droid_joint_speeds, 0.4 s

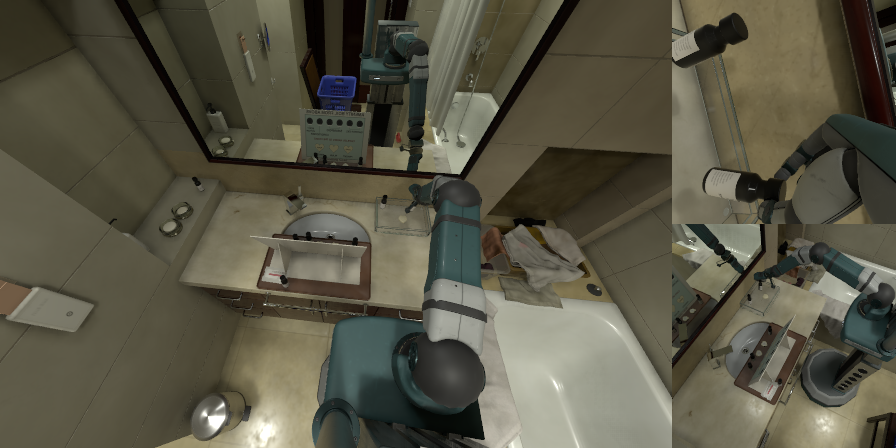R joints 8 73 67 -10 -39, 792 -111 924, 24 -41 -88, 92 38 7, 11, tips 15 27 124, 15 63 125, 6 44 72. Torso joints 813. Base. Head 8 55. Camera 12 183 1755, 57 8 -82, 14 -99 0

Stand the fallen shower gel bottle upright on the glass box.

[-0.20, -0.25, 0.36, 0.00, -0.10, 0.90, 0.000, 0.000, 0.000, 0.000, 0.000, 0.000, 0.000, 0.000, 0.000, 0.000, 0.000, 0.000, 0.000, 0.00, 0.00]
